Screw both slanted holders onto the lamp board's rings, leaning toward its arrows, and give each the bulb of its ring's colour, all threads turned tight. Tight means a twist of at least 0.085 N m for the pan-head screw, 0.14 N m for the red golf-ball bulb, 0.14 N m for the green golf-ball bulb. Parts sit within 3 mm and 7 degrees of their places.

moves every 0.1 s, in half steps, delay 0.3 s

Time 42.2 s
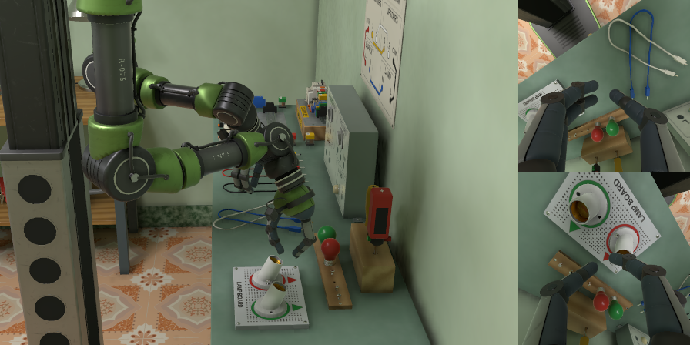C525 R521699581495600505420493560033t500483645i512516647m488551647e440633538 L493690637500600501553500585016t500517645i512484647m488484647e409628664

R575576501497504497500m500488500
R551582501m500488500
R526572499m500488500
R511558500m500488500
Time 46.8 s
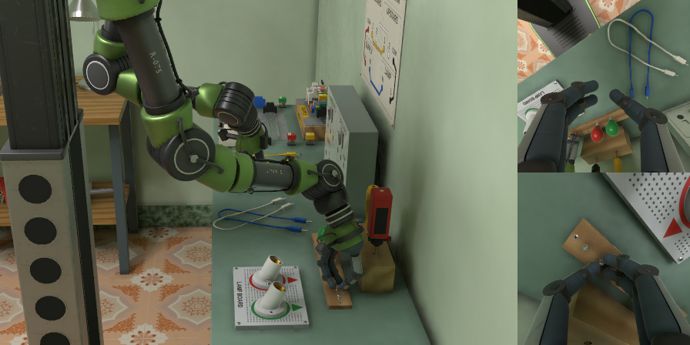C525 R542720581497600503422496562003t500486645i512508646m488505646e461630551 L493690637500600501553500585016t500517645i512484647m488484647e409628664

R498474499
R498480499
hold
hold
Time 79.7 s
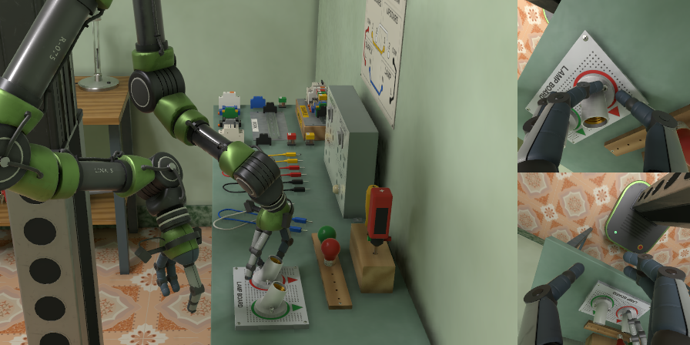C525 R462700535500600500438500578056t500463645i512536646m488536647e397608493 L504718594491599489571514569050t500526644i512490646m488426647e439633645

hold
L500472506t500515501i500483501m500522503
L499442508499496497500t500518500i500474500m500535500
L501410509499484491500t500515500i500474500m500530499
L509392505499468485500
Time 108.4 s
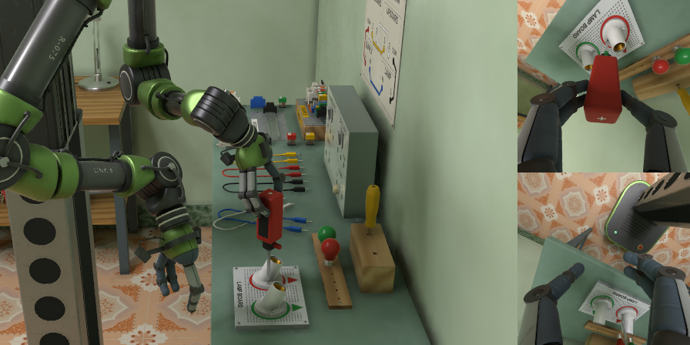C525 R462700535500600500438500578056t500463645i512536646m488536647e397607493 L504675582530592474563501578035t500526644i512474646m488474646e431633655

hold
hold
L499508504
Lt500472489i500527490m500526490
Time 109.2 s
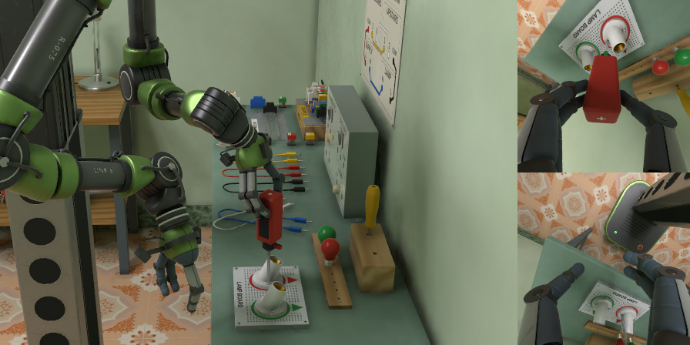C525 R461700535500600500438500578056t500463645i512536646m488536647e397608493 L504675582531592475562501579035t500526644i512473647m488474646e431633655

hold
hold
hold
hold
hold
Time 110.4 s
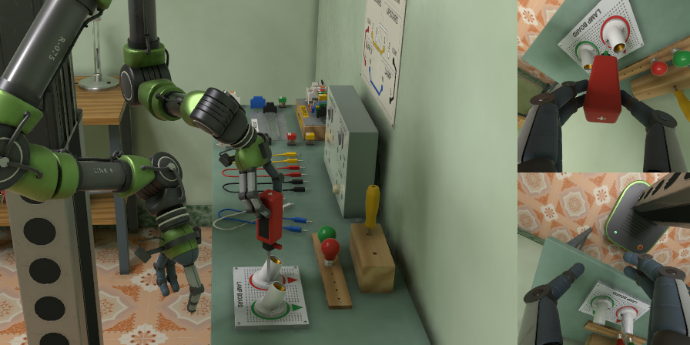C525 R462700535500600500438500578056t500463645i512536646m488536647e397608493 L504675582531592476559501581035t500526644i512473646m488473646e431633654

L458468514500502500500
L441478526500504500500
L455482551500506500500
L486482570500506500500
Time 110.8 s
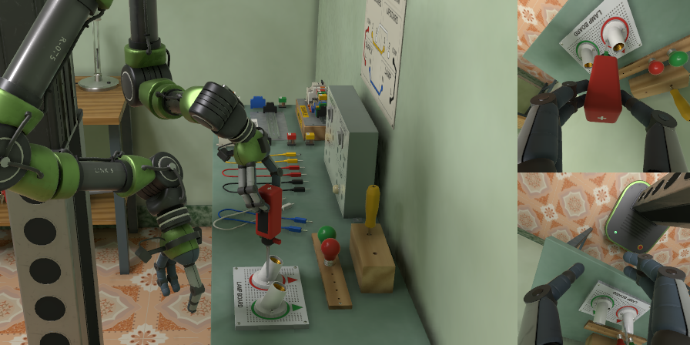C525 R462700535500600500438500578056t500463645i512536646m488536647e397607493 L501671582531592477559501581035t500526644i512473646m488474646e431633655

L525488568500506500500
L548498548
L544512525
L526520510500502500500
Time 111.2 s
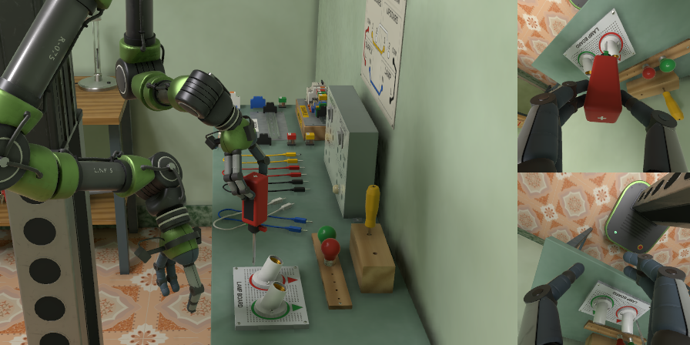C525 R462700535500600500438500578056t500463645i512536646m488536647e397607493 L497668592530592476561501579035t500526644i512473646m488474646e425631664

L509518504
hold
hold
hold
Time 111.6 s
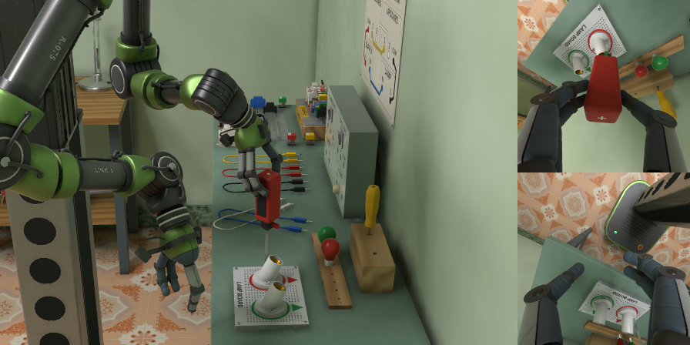C525 R462700535500600500438500578056t500463645i512536646m488536647e397608493 L503671595530592475563501578035t500526644i512473646m488474646e424631663

hold
L500502500
L501504498
L501508498
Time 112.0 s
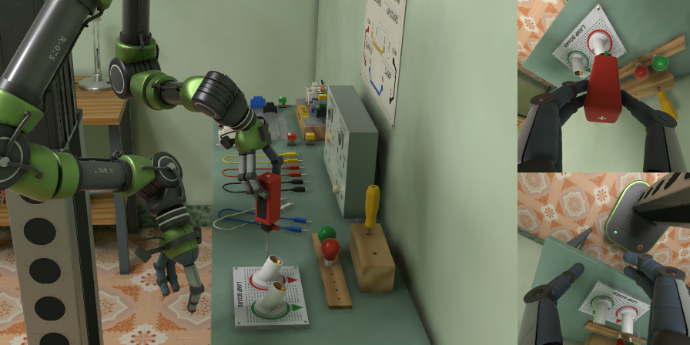C525 R462700535500600500438500578056t500463645i512536646m488536647e397608493 L503671595530592475563501578035t500526644i512473646m488474646e423631663

L500508500
L499510502
L499508502
L499508502
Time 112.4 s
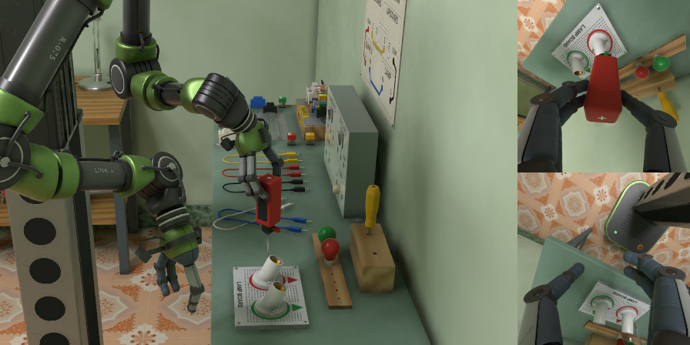C525 R462700535500600500438500578056t500463645i512536646m488536647e397608493 L503673595530592475563501578035t500526644i512473646m488474646e424631663

L499510502
hold
hold
hold
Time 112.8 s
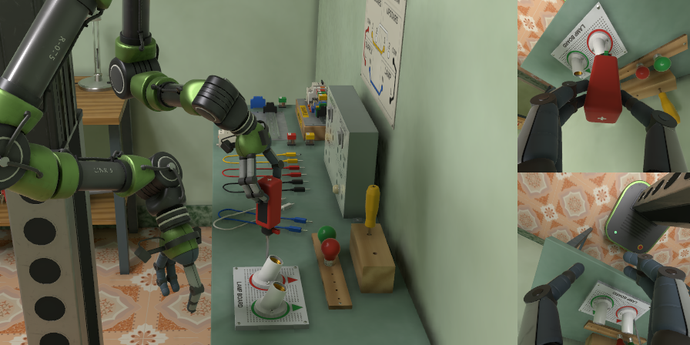C525 R462700535500600500438500578056t500463645i512536646m488536647e397607493 L503673595530592475563501578035t500526644i512474646m488474646e424631663

hold
L499510504
hold
hold
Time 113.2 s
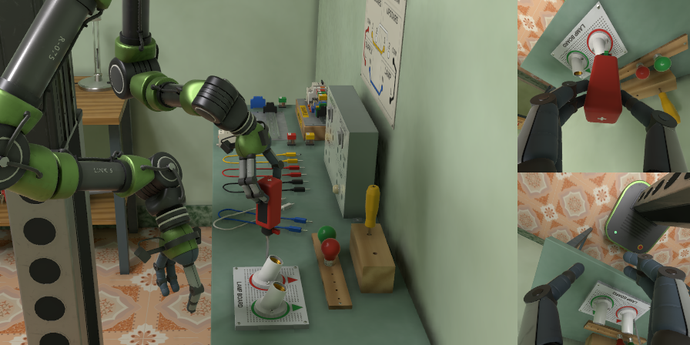C525 R461700535500600500438500578056t500463645i512536646m488536647e397608493 L503674595530592475563501578035t500526644i512474646m488474646e424631663

hold
hold
hold
L499508502
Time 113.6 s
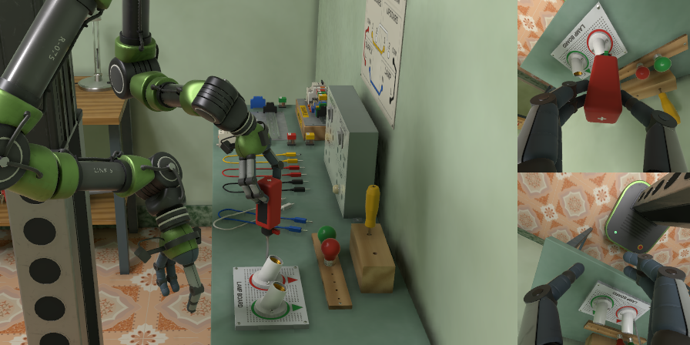C525 R461700535500600500438500578056t500463645i512536646m488536647e397608493 L503674595530592475563501578035t500526644i512474646m488474646e423631663

hold
L499508502
hold
L499508502t500472490i500527490
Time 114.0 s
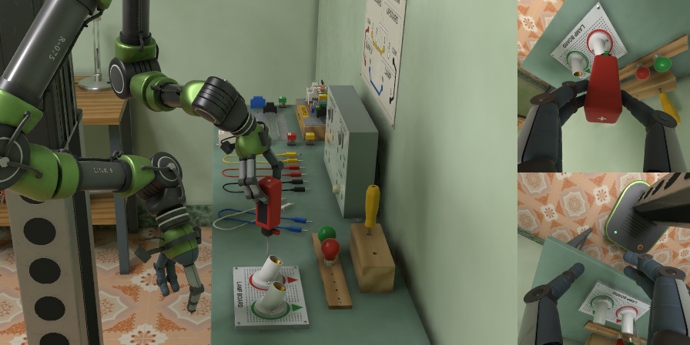C525 R462700535500600500438500578056t500463645i512536646m488536647e397608493 L503674595530592475563501578035t500526644i512474646m488474646e424631663

hold
L499508502
hold
hold
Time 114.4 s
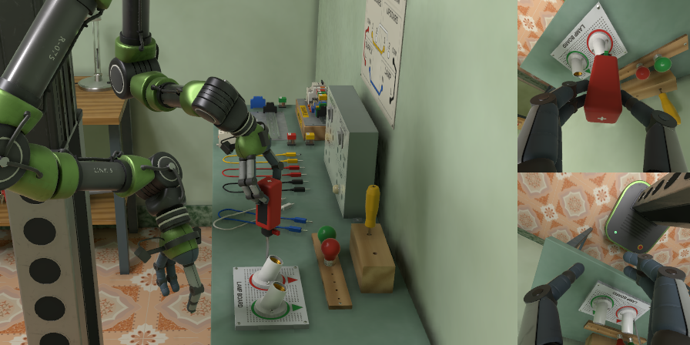C525 R462700535500600500438500578056t500463645i512536646m488536647e397608493 L503674595530592475563501578035t500526645i512474646m488474646e424631663

hold
L499508504
hold
hold
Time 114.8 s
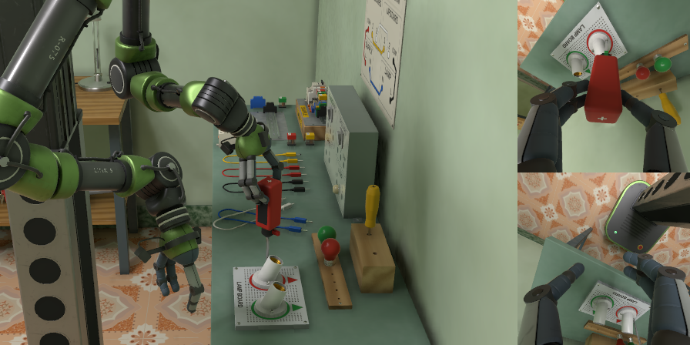C525 R462700535500600500438500578056t500463645i512536646m488536647e397608493 L503674595530592475563500578035t500526645i512474646m488474646e424631663

L499508502
hold
L499508502
hold
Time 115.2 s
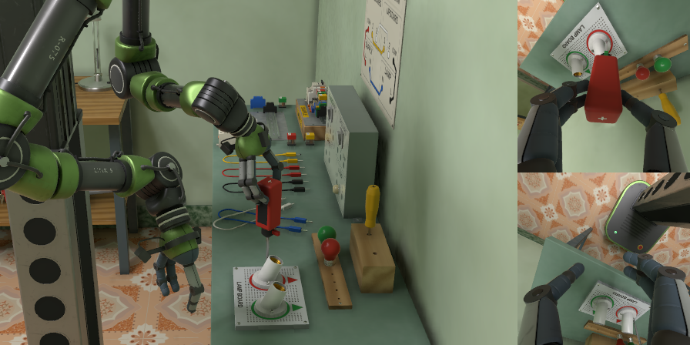C525 R462700535500600500438500578056t500463645i512536646m488536647e397608493 L503675595530592475563500578035t500526645i512474646m488474646e423631663

L499508502
hold
L499510502
hold
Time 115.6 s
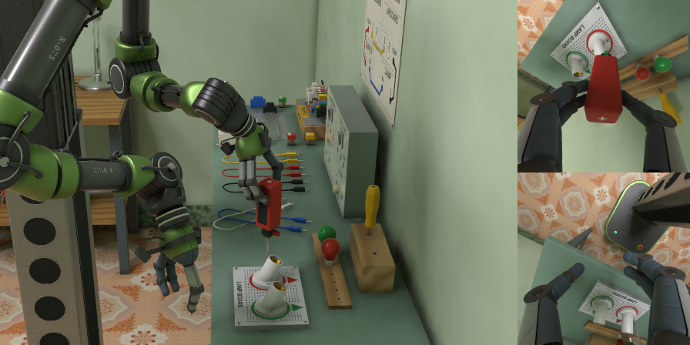C525 R462700535500600500438500578056t500463645i512536646m488536647e397608493 L503675595530592475563500578035t500526645i512474646m488474646e424631663

hold
hold
hold
hold
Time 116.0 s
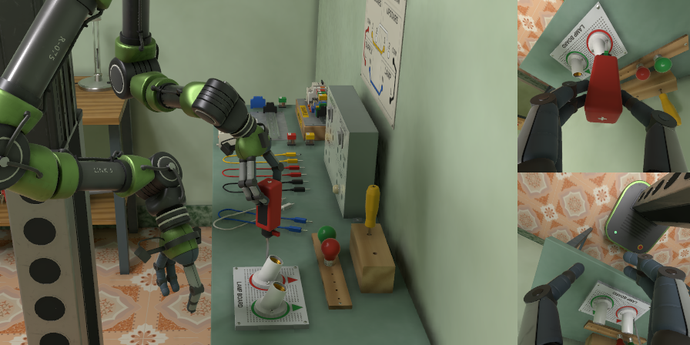C525 R461700535500600500438500578056t500463645i512536646m488536647e397607493 L503675595531592475563500578035t500526645i512474646m488474646e424631663

L499510504
hold
hold
hold
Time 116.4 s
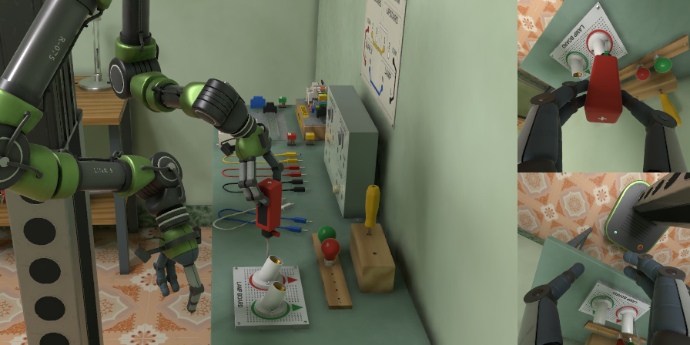C525 R462700535500600500438500578056t500463645i512536646m488536647e397608493 L503675595531592475563500578035t500526645i512474646m488474646e424631663

hold
hold
hold
hold
